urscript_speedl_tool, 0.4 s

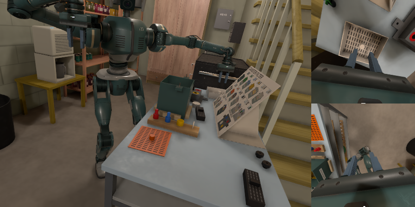R -322 117 808, 0 100 0, -100 0 5, 38. L 531 308 1288, 0 100 -9, -100 1 6, 33. Base. Camera 433, 5 39 92, 99 -13 0

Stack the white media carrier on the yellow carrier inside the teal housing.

speedl(in_tool([0.000, 0.000, 0.000, 0.00, 0.00, 0.00]), a=5) # right
rq_move(167) # right
speedl(in_tool([-0.018, -0.005, 0.122, 0.01, 0.06, -0.35]), a=5) # left
rq_move(178) # left
set_base([0.000, 0.000, 0.000])
